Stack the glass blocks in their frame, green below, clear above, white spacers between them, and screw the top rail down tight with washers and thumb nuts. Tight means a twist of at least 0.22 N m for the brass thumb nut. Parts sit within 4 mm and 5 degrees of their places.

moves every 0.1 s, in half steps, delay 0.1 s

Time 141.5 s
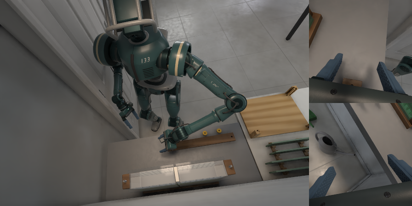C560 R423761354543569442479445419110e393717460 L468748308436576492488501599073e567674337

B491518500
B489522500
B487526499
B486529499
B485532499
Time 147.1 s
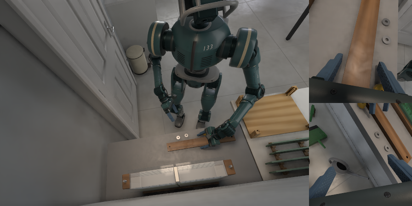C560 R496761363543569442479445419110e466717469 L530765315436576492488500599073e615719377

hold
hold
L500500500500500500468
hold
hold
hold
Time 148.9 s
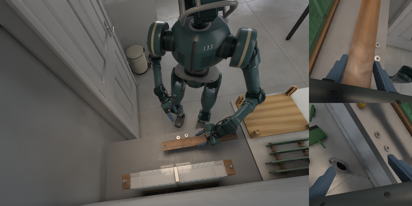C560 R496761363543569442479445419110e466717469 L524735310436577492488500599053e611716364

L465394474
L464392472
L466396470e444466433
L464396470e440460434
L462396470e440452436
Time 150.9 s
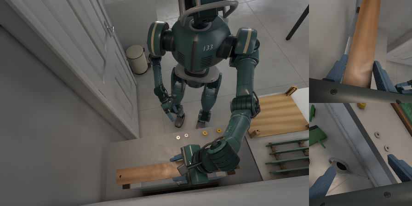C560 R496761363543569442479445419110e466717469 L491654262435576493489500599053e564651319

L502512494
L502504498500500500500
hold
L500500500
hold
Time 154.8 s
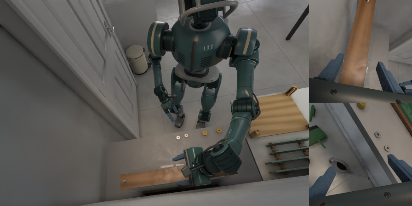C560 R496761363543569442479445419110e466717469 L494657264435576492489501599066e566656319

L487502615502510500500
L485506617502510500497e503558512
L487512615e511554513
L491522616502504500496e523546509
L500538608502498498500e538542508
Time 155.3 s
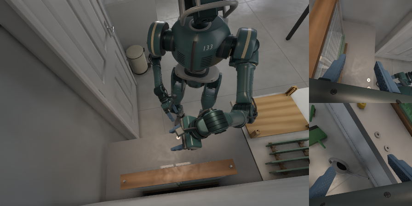C560 R496761363543569442479445419110e466717469 L491658294434575496496501600057e571671321

L508554601502490496497e543544511
L517570589502482496500e541552516
L523582578504476494496e537560524
L528592564504472492500e536562530
L533596554502470492497e540562534
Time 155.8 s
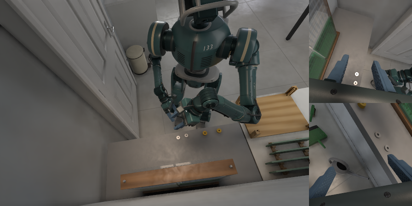C560 R496761363543569442479445419110e466717469 L495675317438578488481500598049e581684325

L537602546502476494500e550562541
L538602538502482496500e557560545
L538604528e569554552
L539608520e581548557
L539608512500506502500
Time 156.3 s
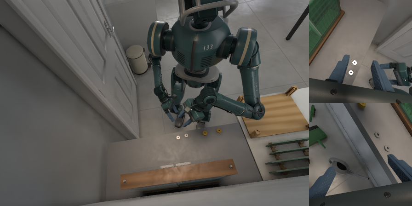C560 R496761363543569442479445419110e466717469 L504702327444580479465500594046e595700336

L540608508498514504500
L540606502498518504500
L542608500498518504500
L542608498500520504500
L538604500500520506497
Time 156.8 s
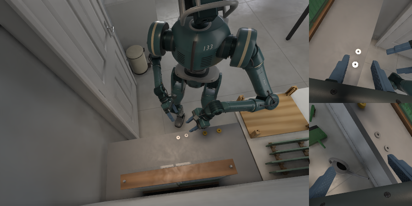C560 R496761363543569442479445419110e466717469 L515731329439578486477500597046e618705351

L534590500498516506500
L526570500498512504500
L514538499
L504512500500502500500
L502500500
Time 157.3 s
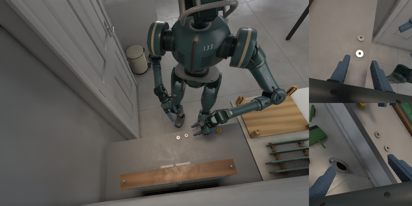C560 R496761363543569442479445419110e466717469 L521749328435576492488500599043e628703358

hold
hold
hold
L484520499
L468542498
L460552498
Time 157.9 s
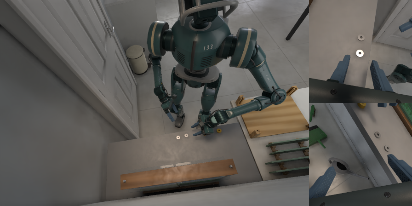C560 R496761363543569442479445419110e466717469 L520750328436576492488500599043e627704358

L464550496
L470544498
L474538498
L480530499
L486522497
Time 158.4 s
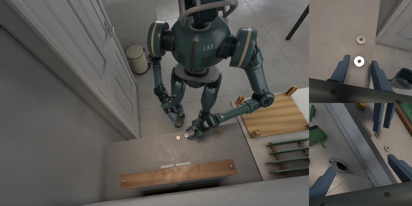C560 R496761363543569442479445419110e466717469 L511763328436576492488500599043e617711359

L492516498
L494512500
hold
hold
L500500500500502500466
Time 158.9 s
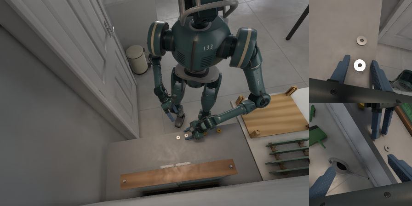C560 R496761363543569442479445419110e466717469 L509767327435576492488500599043e614712359

hold
L500500500500500500500
hold
hold
hold
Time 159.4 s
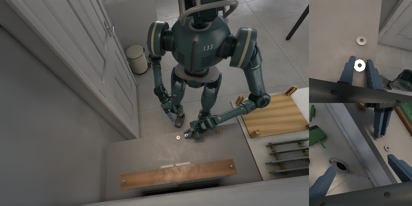C560 R496761363543569442479445419110e466717469 L509767327435576492489500599023e614712359

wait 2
L502464496
L507428490500498500500
L517408477
L524404469502496500500
L528400460500494500500
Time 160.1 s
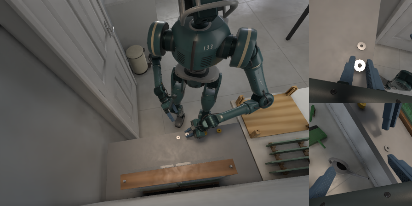C560 R496761363543569442479445419110e466717469 L511755325436576492488500599022e617709356

L531402458500494500500
L533404456500494500500
L533404456500494500500
L533404458500494500500
L531406458500496500500
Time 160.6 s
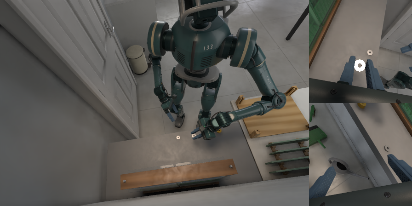C560 R496761363543569442479445419110e466717469 L519728315436576488482500598022e624699348

L531404458500496500500
L533404458500494500500
L533406458500494500500
L531406458500494500500
L531406456500494500500
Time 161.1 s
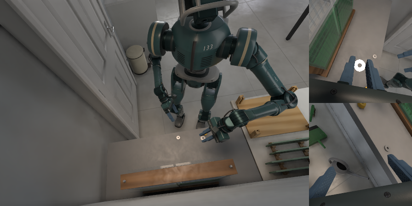C560 R496761363543569442479445419110e466717469 L528703304437576485477500597022e627687341

L533404456500494500500
L533404458500494500500
L533406458500494500500
L533404456500494500500
L533404456500494500500
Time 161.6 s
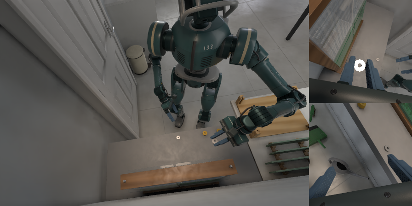C560 R496761363543569442479445419110e466717469 L536678293438576482472500596022e626676334

L531410452500494500500
L529418446500494500500
L523446443
L515478445
L511500447
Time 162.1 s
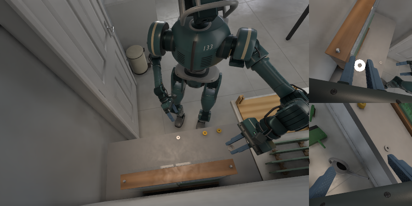C560 R496761363543569442479445419110e466717469 L544656280438576479468500595022e621665327

L507508450498498500500
L504510458
L504510468
L503506482
hold
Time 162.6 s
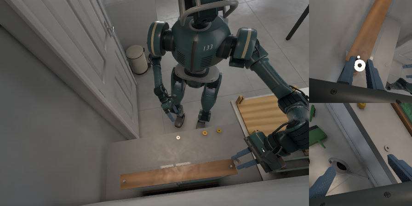C560 R496761363543569442479445419110e466717469 L546657268439576479467500594022e617663325

hold
hold
L490502497
L482504495
L478504495
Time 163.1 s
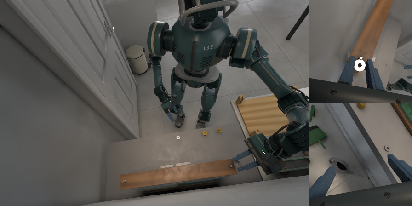C560 R496761363543569442479445419110e466717469 L546658267439576478467500594022e616663324

L480504495
L486506497500500500500
L492508498
L498508500
L500506500
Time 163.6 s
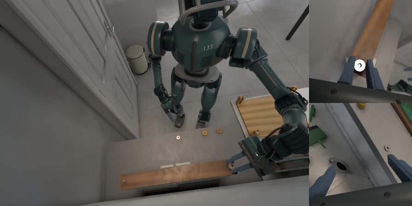C560 R496761363543569442479445419110e466717469 L542659266439576478467500594022e614664323

L500504500
L500502500
hold
hold
L500504500
L502510500
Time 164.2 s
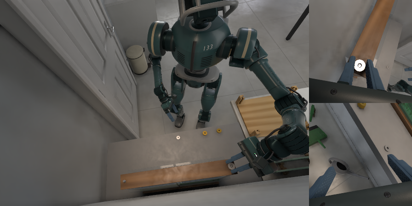C560 R496761363543569442479445419110e466717469 L542660266439576479467500594022e614664323

L502514498
L502512498
hold
hold
L500502500500500500514
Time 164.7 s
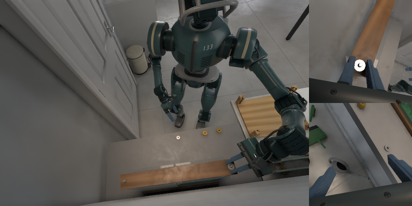C560 R496761363543569442479445419110e466717469 L542662266438576479467500594022e615665324

L500502500500500500513
hold
hold
hold
hold
L517476511500504500500
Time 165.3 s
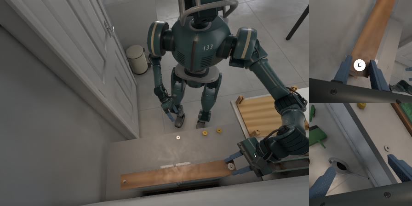C560 R496761363543569442479445419110e466717469 L542662266438576479467500594035e615666324

L535458526500508500500
L545486547500520504503
L548536565500530506500
L546568573500536508500
L542576575500536508500e563548558
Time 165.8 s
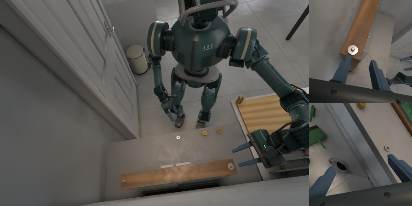C560 R496761363543569442479445419110e466717469 L550661275435575486480500598038e623667329

L530582574502534506500
L520588571502534506503
L506590566502530506500
L498594562502528506500
L494598562502526504500
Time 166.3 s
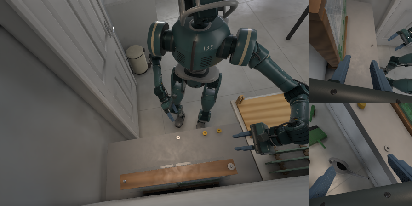C560 R496761363543569442479445419110e466717469 L557683293429570507510500600041e637677343

L493596558500522502500
L493596556500516500500
L493596554500510498500
L493598554500506496500
L493596550498502494500
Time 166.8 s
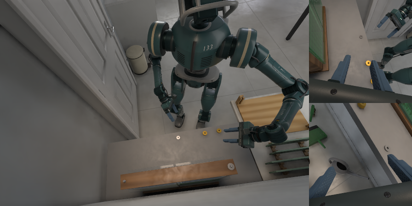C560 R496761363543569442479445419110e466717469 L555709308431569520527500596041e642684354

L491598548498498494500
L491600548498494494503
L493600548498494492500
L493596546498494492500
L494582538498494492500
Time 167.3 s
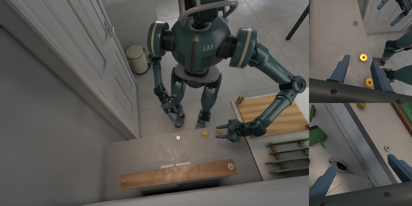C560 R496761363543569442479445419110e466717469 L553735321434573517525500597044e644689363

L494564532498494494500e494524526
L497534516
L500512506
hold
hold
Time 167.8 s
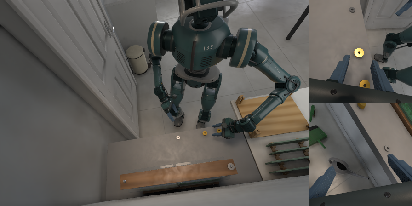C560 R496761363543569442479445419110e466717469 L551749327436576514522500598044e643694368

hold
B501497500
L500500500 B504491500
B508484500
B512478501
B514474501
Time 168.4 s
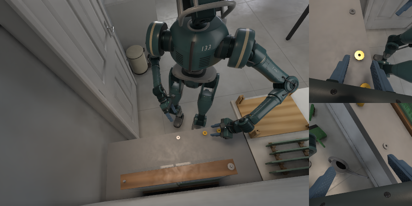C560 R492761362543569442479445419110e462717468 L548749327436576514522500598044e639694367

B515469501
B517466500
B518464500
B518465501
B517466501
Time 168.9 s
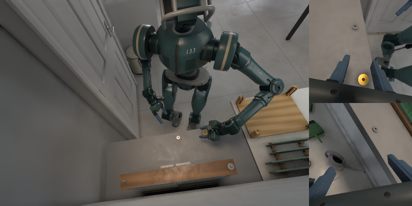C560 R474761360543569442479445419110e444717466 L530749325437576514521500598044e621694365

B516468501
B515471500
B513475500
B510481500
B506487501
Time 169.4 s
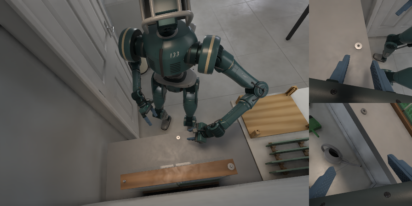C560 R456761358543569442479445419110e426717463 L512749322437576514521500598044e603694363

B503494501
hold
hold
hold
hold
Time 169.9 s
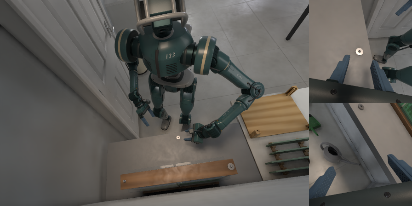C560 R452761357543569442479445419110e422717463 L508749322436576514521500598044e600694363

L484520503
L467540508
L457550509
L459548507
L465544508
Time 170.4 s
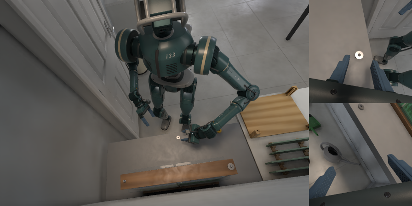C560 R452761357543569442479445419110e422717463 L503756323436576514521500598044e595699363

L470540506
L478532505
L486522505
L492514501498500500500
L494512502
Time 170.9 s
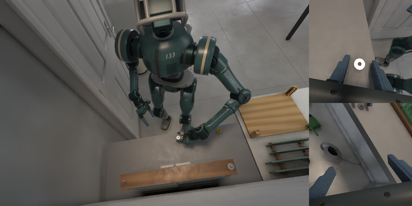C560 R452761357543569442479445419110e422717463 L496765325436576514521500598044e588706363

L496508500
hold
L500500500
L500500500500500500465
hold
hold
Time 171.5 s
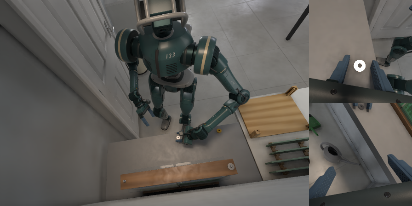C560 R452761357543569442479445419110e422717463 L495767325437576513521501598044e587707363

hold
hold
hold
hold
hold
L496464500
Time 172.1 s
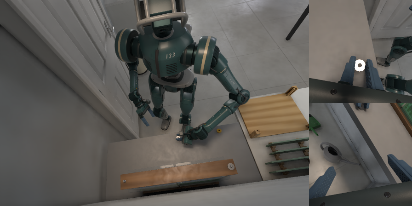C560 R452761357543569442479445419110e422717463 L495767325437576513521501598021e587707363

L488426499502498500500
L474404494500494500500
L460402493500488500500
L452400491500486500500
L449402489502486500500e466510470
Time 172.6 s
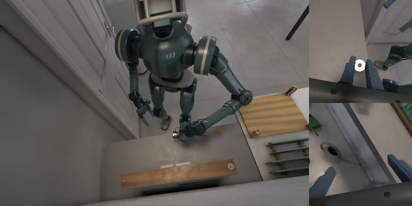C560 R452761357543569442479445419110e422717463 L489746324436576510515500599021e588704359

L447404485500486500500
L447404483500486500500
L449404477500486500500
L450404471500486500500
L450406465500486502500
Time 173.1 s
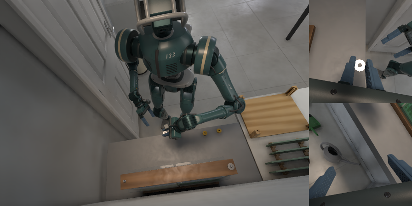C560 R452761357543569442479445419110e422717463 L475721319436576501502500600021e577705349

L453406459500486502500
L455410455500486500500
L455410451500486500500
L457412445500486500500
L460414441500486500500e429454449
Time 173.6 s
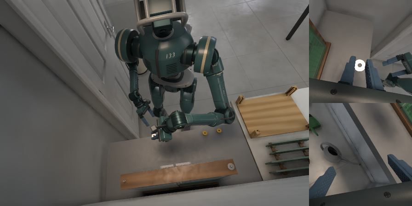C560 R452761357543569442479445419110e422717463 L463696308436576493489500599021e559699332

L460414439500488500500e431450453
L462418437498488500500e437442458
L464420434498488500500
L462420429498488502500
L465422428500488502500
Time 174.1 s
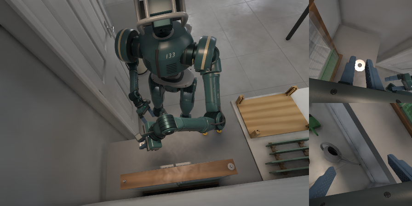C560 R452761357543569442479445419110e422717463 L453674291437576486479500598021e541684320

L467422424500488500500
L469428420498488500500
L473440418498488502500
L483462425498492502500
L494486437498496500500
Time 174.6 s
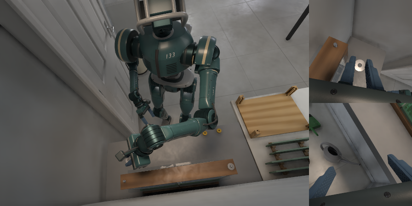C560 R452761357543569442479445419110e422717463 L445656271438576480469499595021e528664314

L500504446
L503510448
L505512456
L504510466
L501506482
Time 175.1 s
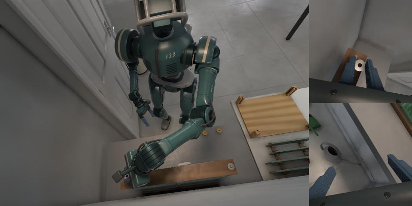C560 R452761357543569442479445419110e422717463 L445656257439576479468500595021e524656313

L501502492
L500500498500498500500
hold
hold
L492502497
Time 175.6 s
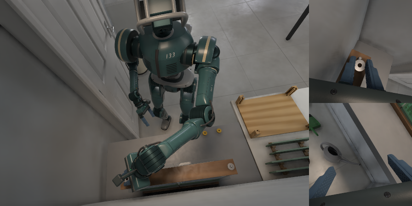C560 R452761357543569442479445419110e422717463 L445657256439576479467500594021e523655313

L484504495
L480504495
L480506495
L488506495
L494506498
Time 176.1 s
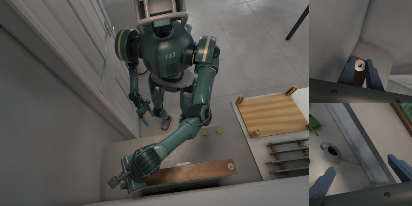C560 R452761357543569442479445419110e422717463 L441658254439576479467500594021e520653314

L498506500
L500506500
hold
L500502500
hold
hold
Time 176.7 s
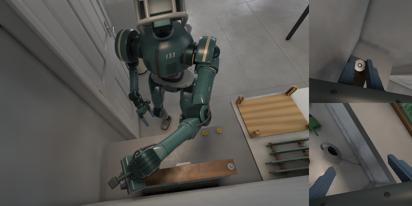C560 R452761357543569442479445419110e422717463 L441659254439576479467500594021e520654314

L500504500
L500510500e498512502
L500512500e500516504
L500512500
hold
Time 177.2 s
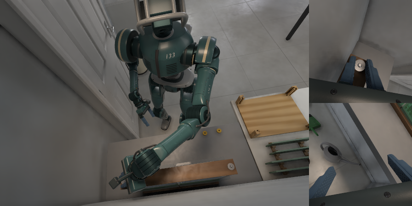C560 R452761357543569442479445419110e422717463 L441661254439576479467500594021e520656314

hold
hold
L500500500500500500515
hold
hold
hold
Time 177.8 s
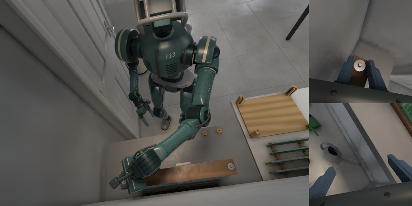C560 R452761357543569442479445419110e422717463 L441662254439576479467500594033e520656314

hold
hold
L513470513500502500500
L528446530500506498500
L536466562500512494500
L536504591501520488503
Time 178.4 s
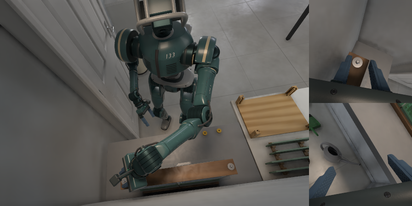C560 R452761357543569442479445419110e422717463 L444656257439576480469500595036e522655314

L535530603503524486500
L535534607503524486500
L539538607503524486500e550540501
L541542603503524486503e562524500
L546552593503520486500e572514501
